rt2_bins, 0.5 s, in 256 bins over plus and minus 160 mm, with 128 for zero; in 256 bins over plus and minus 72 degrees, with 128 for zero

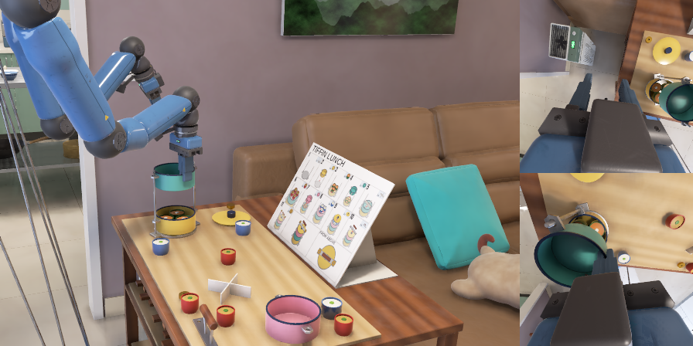R 479 84 998, 0 1 -100, 32 -95 -1, 4. L 484 382 1130, 41 16 -90, 2 -99 -17, 51. Base. Camera 3 -1484 1539, 39 87 -31, 91 -40 3

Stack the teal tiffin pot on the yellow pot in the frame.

0 128 128 68 128 128 128 255 128 128 128 128 128 128 117 128 128 128
